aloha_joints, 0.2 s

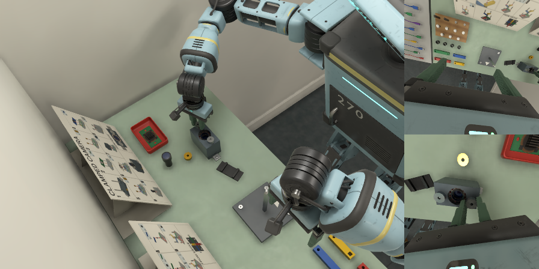R joints 97 74 -98 110 83 -76 -164, 399 -410 104, 0 0 -100, 35 -94 0, 24. L joints 115 22 -70 83 98 -115 64, 485 116 405, 0 0 -100, 0 -100 0, 110. Torso joints 489. Base. Camera 761 294 1208, -26 -50 -83, -81 58 -9
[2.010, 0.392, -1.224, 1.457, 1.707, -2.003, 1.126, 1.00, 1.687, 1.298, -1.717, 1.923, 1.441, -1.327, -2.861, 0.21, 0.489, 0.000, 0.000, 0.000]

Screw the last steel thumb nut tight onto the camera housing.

[2.010, 0.393, -1.224, 1.457, 1.707, -2.003, 1.126, 1.00, 1.679, 1.296, -1.720, 1.919, 1.435, -1.317, -2.860, 0.11, 0.489, 0.000, 0.000, 0.000]
